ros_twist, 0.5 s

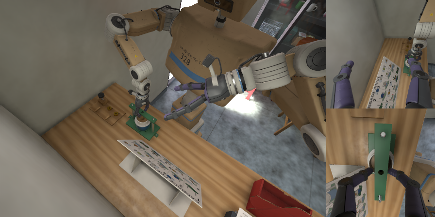R 334 -112 160, 1 1 -100, -98 -17 -1, 36, tips 0 -27 145, 0 26 146. L 407 130 559, 54 -61 -58, -83 -49 -26, 126, tips 0 75 146, 0 -74 147. Base. Camera 648 287 902, -46 -37 -81, -71 69 9

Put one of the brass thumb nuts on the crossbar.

right_twist: {linear: {x: 0.002, y: -0.005, z: 0.041}, angular: {x: 0.00, y: 0.00, z: 0.02}}
right_gripper: {position: 0.042}
right_thumb: {thumb_x: 0.000, thumb_y: 0.000, thumb_z: 0.002}
right_index: {index_x: 0.000, index_y: -0.001, index_z: 0.002}
left_twist: {linear: {x: 0.001, y: 0.000, z: 0.000}, angular: {x: 0.00, y: 0.00, z: 0.00}}
left_gripper: {position: 0.126}
left_thumb: {thumb_x: 0.000, thumb_y: 0.000, thumb_z: 0.000}
left_index: {index_x: 0.000, index_y: 0.000, index_z: 0.000}
cmd_vel: {linear: {x: 0.000, y: 0.000}, angular: {z: 0.000}}
